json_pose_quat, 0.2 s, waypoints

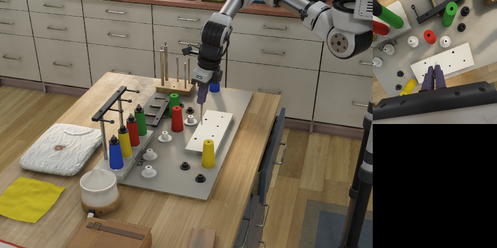R 644 204 144, 17 -2 -99, -13 -99 0, 5. Base. Camera 234 1516 897, 28 -80 -52, -95 -33 -1
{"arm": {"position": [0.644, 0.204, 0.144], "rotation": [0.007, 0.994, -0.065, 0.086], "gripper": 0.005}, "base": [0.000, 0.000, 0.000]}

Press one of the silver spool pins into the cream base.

{"arm": {"position": [0.611, 0.247, 0.140], "rotation": [0.003, 0.996, -0.017, 0.086], "gripper": 0.000}}
